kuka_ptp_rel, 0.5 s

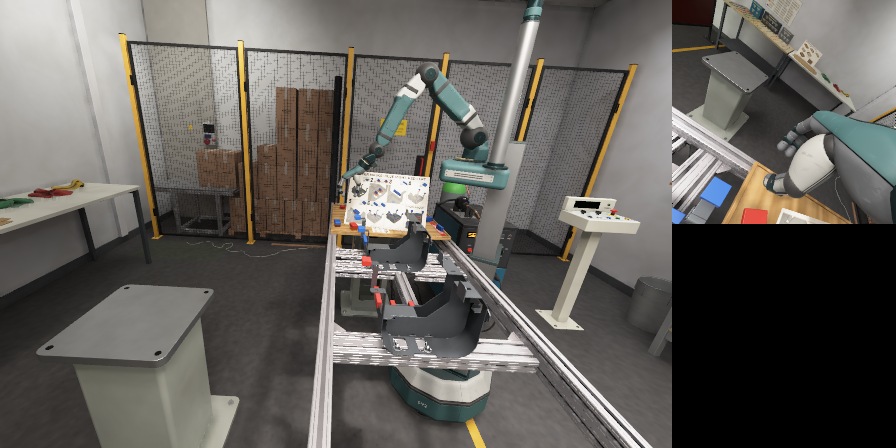R joints -34 41 116 -13 7, 499 314 210, -5 6 -100, 89 46 -1, 39, tips 16 20 124, 21 74 125, 4 74 125. Torso joints 937. Base. Camera -134 1434 517, 50 -80 -34, -84 -54 5

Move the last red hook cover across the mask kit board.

PTP_REL {A1 10.92, A2 3.23, A3 -8.43, A4 4.52, A5 -5.40}
GRIP(39.1)
